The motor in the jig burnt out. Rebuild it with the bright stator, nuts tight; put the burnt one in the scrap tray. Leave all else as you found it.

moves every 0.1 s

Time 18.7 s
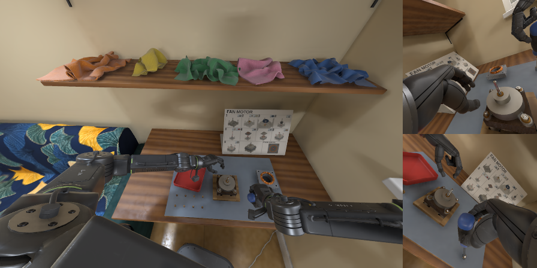C545 R553641298500600500505500600029t513518604i520560605m505559605r492535551l482533547e615565255 L519651336552586496424544451026t512480604i520441606m505442605r492466555l482467550e414597304

R553476496e531483435
R551483496e523491438
R549489496e517492444
R543493497e511493455
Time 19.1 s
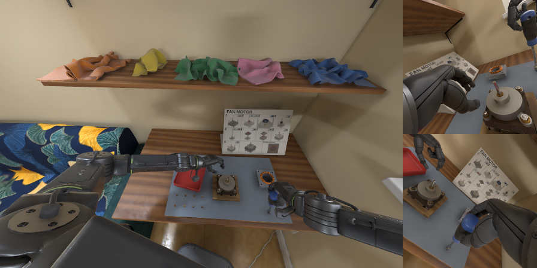C545 R569635297500600500505500600029t513518604i520560605m505559605r492535551l482533547e624561235 L519652336551586496424543451026t512480604i520441606m505442605r492466555l482467550e414597305

R536497497e507494465
R527499498500501500500e504496476
R518500498e502496486
Re501497494
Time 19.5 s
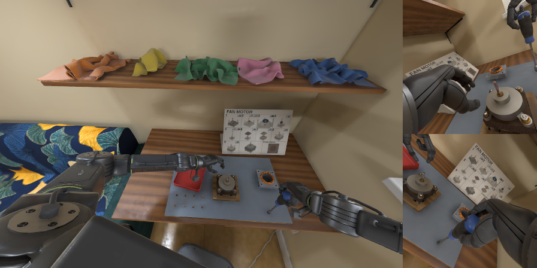C545 R578635297500600500505500600029t513518604i520560605m505559605r492535551l482533547e626559225 L519651336551586497424543451026t512480604i520441606m505442605r492466555l482467550e414597305

R504500499t502504499l500501499
hold
hold
hold
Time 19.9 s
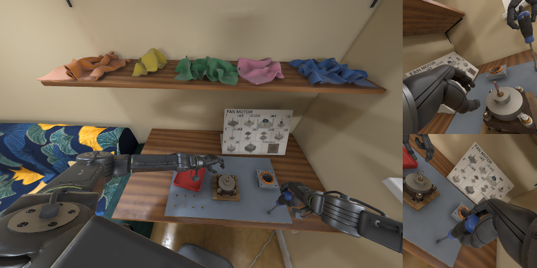C545 R578635297500600500506500600029t514518604i520560605m505559605r492535551l482534546e626558225 L519651336551586497424543451026t512480604i520441606m505442605r492466555l482467550e414597305

Rt500502500i500499500m500499500
Rt499500500i500499500m500501500
Rt500499500i500501500
Rt500498500i500502500m500502500
Rt500498500i500503500m500503500
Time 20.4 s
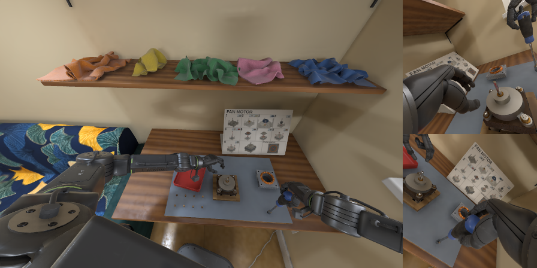C545 R578635296500600500506500600031t513517604i520561605m505560605r492535551l482534546e626558225 L519651336551586497424543451026t512480604i520441606m505442605r492466555l482467550e414597305

Rt500498500
Ri500502500m500504500r500500502l500500501
Rr500499502l500499502
Rt499499500i500501500r500499503l500499503
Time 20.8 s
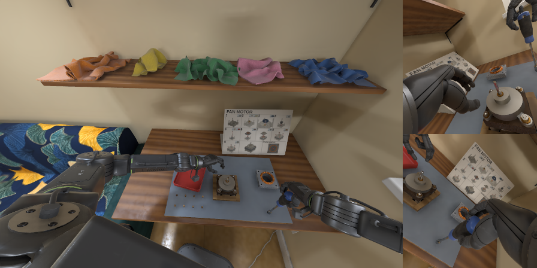C545 R578635296500600500506500600036t513515604i520563605m505564605r492534552l482534547e626558225 L519651336551586497424543451026t512480604i520441606m505442605r492466555l482467550e414597305

hold
R500502499r500500502
R502507499l500500501
R502512499
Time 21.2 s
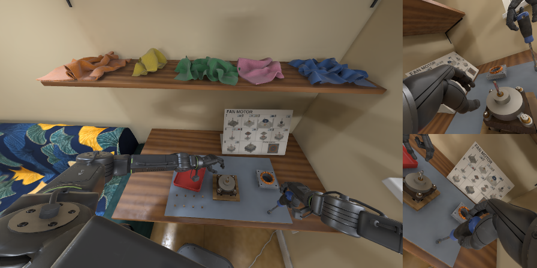C545 R578635296500600500506500600037t513515604i520564605m505565605r492534554l482533549e626558225 L519651336551586497424543451026t512480604i520441606m505442605r492466555l482467550e414597305

R501515499r500500501
R500516499
R500517499
R499514499
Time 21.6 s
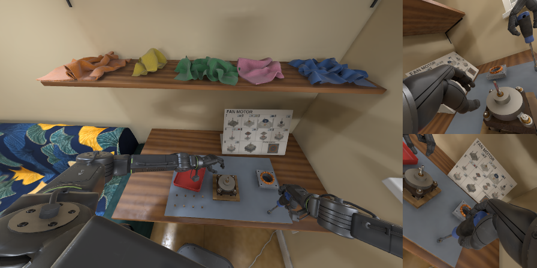C545 R579641296500600500505500600037t513515604i520564605m505565605r492534556l482533550e625561226 L519651336551586497424543451026t512480604i520441606m505442605r492466555l482467550e414597305

hold
R499503499
hold
hold
Rt500505501i500496501m500495500
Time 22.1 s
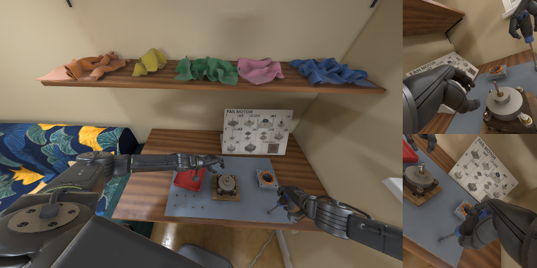C545 R579643296500600500506500600037t513515604i520564605m505565605r492534556l482533550e625562227 L519651336551586497424543451026t512480604i520441606m505442605r492466555l482467550e414597305

hold
Rt500505500i500495500m500495500
Rt500505500i500493500m500495500
Rt500506500i500493500m500495500
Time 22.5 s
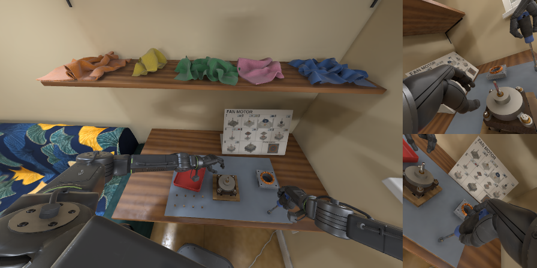C545 R579643296500600500506500600026t513519605i520557606m505558605r492534556l482533550e625562227 L519651336551586497424543451026t512480604i520441606m505442605r492466555l482467550e414597305

Rt500501500m500495500
Ri499499500m500494500
Rt500507498i499496499m500498499
Rt501514497i499494498m500497498r500500498l500500498
Rt501516496i499493498m500496498l501500498
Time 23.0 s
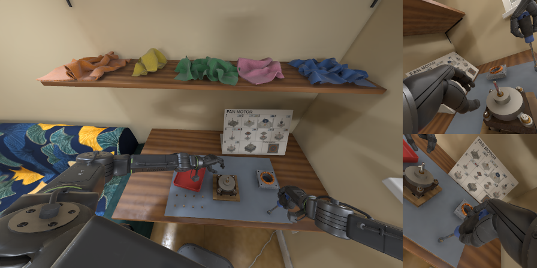C545 R579643296500600500506500600023t512520605i520555606m505556606r492534555l482533549e625562227 L519651336551586496424543451026t512480604i520441606m505442605r492466555l482467550e414597305

Rt501512497i499494498m500496498r500500497
Rl501501498
Ri499493498r500500498
Rr500500498l500500498
hold
Rt501512497m499495498r500500498l500500498
Rr500500498
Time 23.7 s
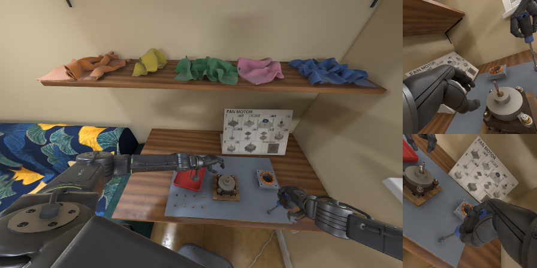C545 R579643296500600500506500600023t512521604i520555606m505556605r492534551l482533545e625562227 L519651336551586497424543451026t512480604i520441606m505442605r492466555l482467550e414597305

Rt502513497r500500498l500501498
Rr500500498
Rr500501498
Ri499492498l500501499
Rt501514497
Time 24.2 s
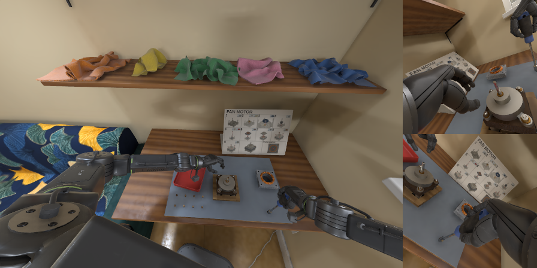C545 R579643296500600500506500600022t513521605i521555606m505556605r492535548l482535543e625562227 L519651336551586497424543451026t512480604i520441606m505442605r492466555l482467550e414597305

Rr499501499
hold
Rt501514496i498492498m500494498
R499498500r500501499 L500500498500501500500
R499494499 L506499496500504500500
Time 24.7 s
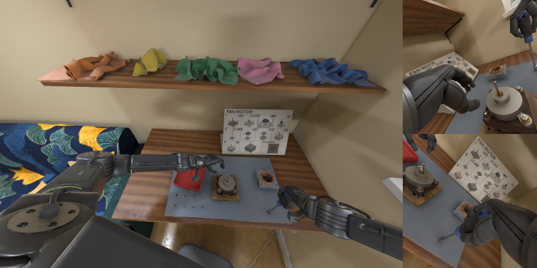C545 R579643297500600500506500600022t512521605i520555606m505556605r491536547l482535543e625562227 L519652336551586496424543452026t512480604i520441606m505442605r492466555l482467550e414596305

R499489499 L513499493500509500500
R499478499t501513497m501495499e501497490 L522499490500515500500
R499467499t501512497e502492486 L527499488500519500500
R500455499i499493498 L525499489500518500500
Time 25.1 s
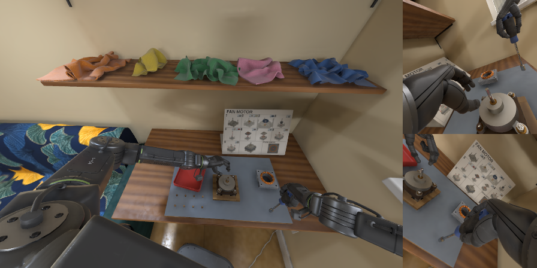C545 R579636296500600500506500600022t512521605i520555606m506556605r492536547l482535543e626561224 L527652332551585488418544464026t512480604i520441606m505442605r492466555l482467550e421589314

R500446499 L519498491500515501500
R499441499 L511499494500510501500
R497441499500499500500
R495449500500494500500 L501499498
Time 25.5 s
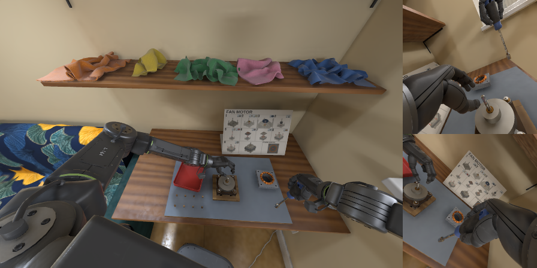C545 R579618297500600500505500600022t512521605i520555606m506556605r492536547l482535543e626556218 L530652331548586482414543474026t512480604i520441606m505442605r492466555l482467550e431581321

R491460501500488500500
R484476503499474500500
R477488505499461500500e499489510
R471495507500450500500
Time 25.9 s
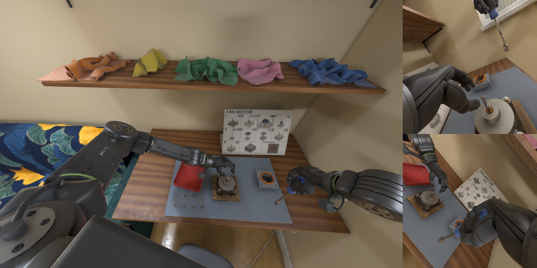C545 R574610298500600499475501597022t512521605i520555606m506556605r492536547l482535543e626552217 L531652331548586482414543474026t512480604i520441606m505442605r492466555l482467550e431581321

R468497509500444500500
R466498510501441500500
R465499510500440500500
R464499510500440501500
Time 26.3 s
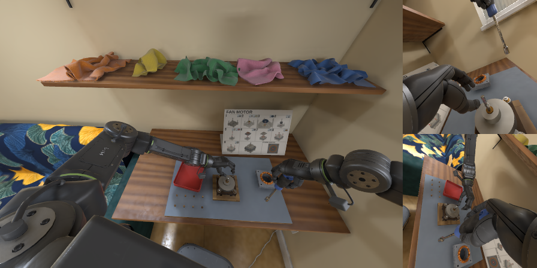C545 R563610301502600499421502562022t512521605i520555606m506556605r492536547l482535543e625549228 L531652331548586482414543474026t512480604i520441606m505442605r492466555l482467550e431581321

R464499509500440501500
R463499509500439501500e480504563
R464499509500440501500e474506566
R465498508500443501500e471504562
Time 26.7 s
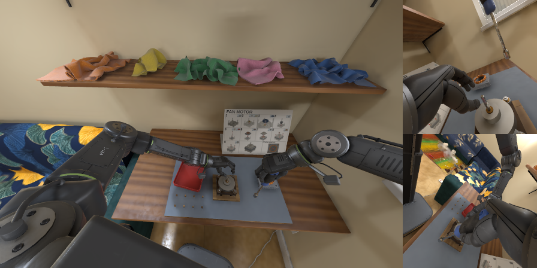C545 R552610304503600500400503499022t512521605i520555606m506556605r492536547l482535543e620550247 L531652330548586482414543474026t512480604i520441606m505442605r492466555l482467550e431581321

R469498507500449501500e469502556
R475499505500459501500e471502546
R482499503500470500500e477501533
R489499501500482500500e486501519
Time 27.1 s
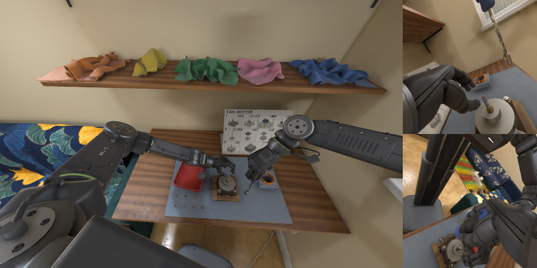C545 R545609305502600500411502455022t512521605i520555606m506556605r492536547l482535543e611550262 L531652330548586482414543474026t512480604i520441606m505442605r492466555l482467550e431581320

Rt502512497m499495498
hold
hold
hold
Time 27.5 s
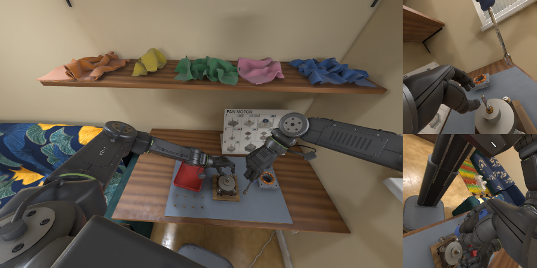C545 R544609306501600500413502451022t513521605i520555606m505556605r492536547l482535543e609550265 L531651330548586482414543474026t512480604i520441606m505442605r492466555l482467550e431581321

hold
hold
R500500499
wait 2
B500497505
B502490518
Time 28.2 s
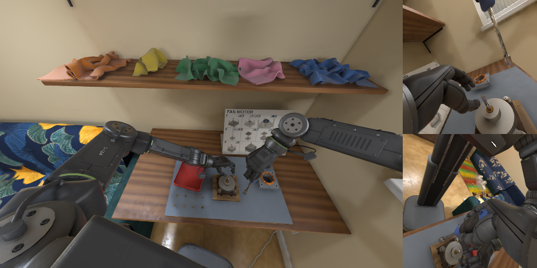C545 R544609306502600500413502451022t513521605i520555606m505556605r492536547l482535543e609550264 L531651330548586482414543474026t512480604i520441606m505442605r492466555l482467550e432581321

B504481536
B506472551
B507467560
B508466562
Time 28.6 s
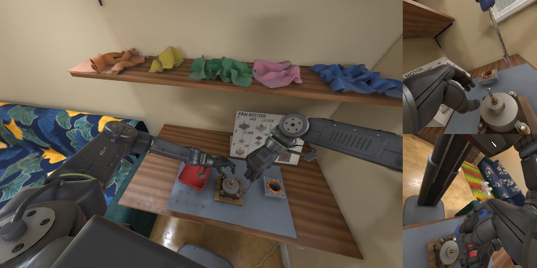C545 R544609306502600500413502451022t513521605i520555606m505556605r492536547l482535543e608550262 L531651330548586482414543474026t512480604i520441606m505442605r492466555l482467550e432581323

B507469557
B505476544
B502486526
hold
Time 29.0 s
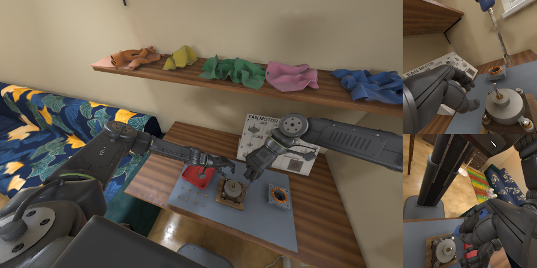C545 R543609306501600500413501451022t513521605i520555606m505556605r492536547l482535543e608550264 L530651330548586482414543474026t512480604i520441606m505442605r492466555l482467550e430581321

hold
hold
hold
Rt500512497
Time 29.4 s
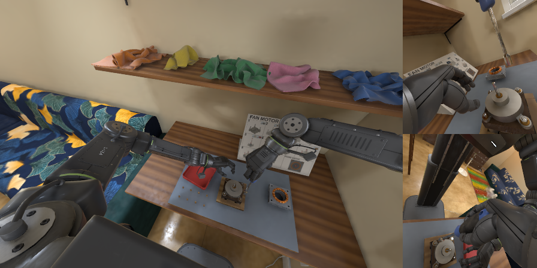C545 R544609306502600500413502451022t513521605i520555606m505556605r492536547l482535543e610550265 L531651330548586482414543474026t512480604i520441606m505442605r492466555l482467550e432581321

hold
hold
R499499498
hold
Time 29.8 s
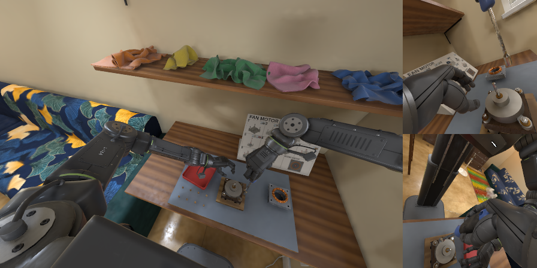C545 R544609306502600500413502451022t512521604i520555606m505556605r492536547l482535543e609550265 L531651330548586482414543474026t512480604i520441606m505442605r492466555l482467550e431581321

hold
hold
R499506499 L498499500
R498514500 L496499501500499500500
R497524501500499500500
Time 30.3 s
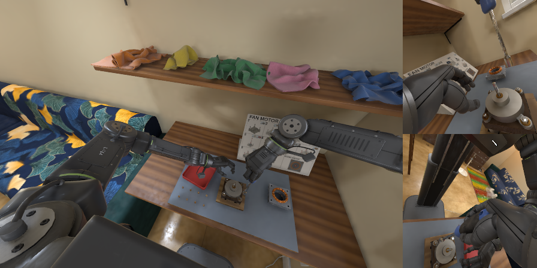C545 R544611306502600500413502451022t512521604i520555606m505556605r492536547l482535543e609551265 L530651331548586482414543474026t512480604i520441606m505442605r492466555l482467550e431580321

R497529501
R498528501
R498524500
R499520499e497508503
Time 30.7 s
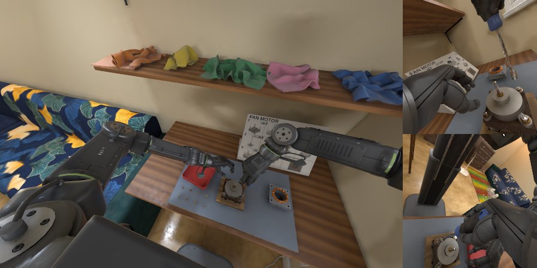C545 R543620306501600500413501451022t512521604i520555606m505556605r492536547l482535543e607556267 L530651331548586483414543473026t512480604i520441606m505442605r492466555l482467550e430580320

R499517499
R500511499
hold
hold
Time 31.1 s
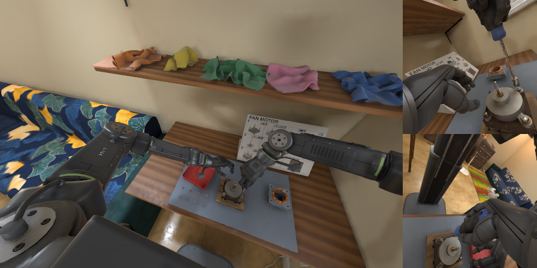C545 R543626307501600500413501451022t512521604i520555606m505556605r492536547l482535543e607559267 L530652331548586483414543473026t512480604i520441606m505442605r492466555l482467550e431581320

hold
hold
R499500498500510500500
R499501499501522500500
R500502499501542500500e518493478
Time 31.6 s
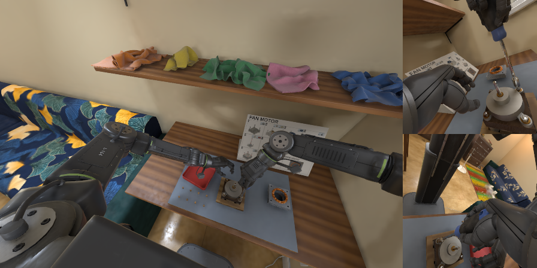C545 R543626306502600500409502459022t512521604i520555606m505556605r492536547l482535543e608559266 L530652331548586483414543473026t512480604i520441606m505442605r492466555l482467550e431581320

R500502500501558500500
R501501500501563501500
R500500500501561501500
R499499499501556502500
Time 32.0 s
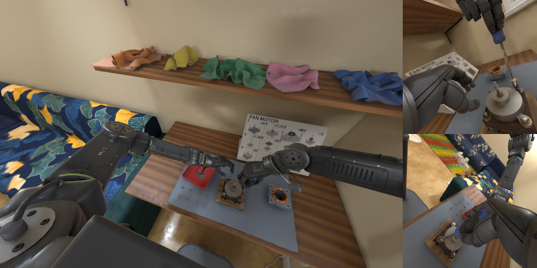C545 R543627307503600500402503522022t512521604i520555606m505556605r492536547l482535543e614553258 L530651331548586483414543473026t512480604i520441606m505442605r492466555l482467550e430581321

R498499499500553502500e506488490
R498498499500551502500
R499498499501552501500
R500498500502559500500
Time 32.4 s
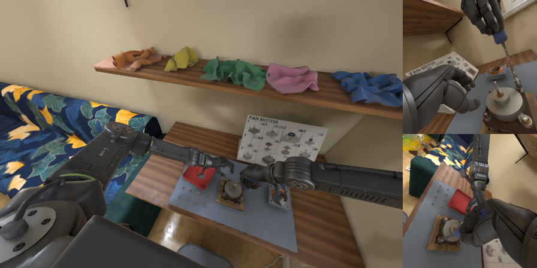C545 R543628307502600497430504572022t512521604i520555606m505556605r492536547l482535543e617554254 L530653331548586483414543473026t512480604i520441606m505442605r492466555l482467550e431581320

R502498502502567500500e494540506
R501497503503564500500
R501497502503554500500e484522522
R500497501503535500500
